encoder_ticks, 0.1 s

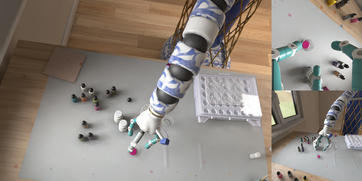R joints -25 13 23 5 26 -13 77, 886 -453 105, 50 -28 -82, -9 -96 27, 70, tips 0 -43 146, 37 21 146, -37 22 147. Torso joints 803. Camera 1065 -510 944, -42 3 -91, -11 99 9
1759,2197,2311,2108,2349,1897,2923,70,0,-43,146,37,21,146,-37,22,147,803

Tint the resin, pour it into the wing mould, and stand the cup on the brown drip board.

1729,2161,2333,2141,2387,1877,3005,70,0,-43,146,37,21,146,-37,21,147,804
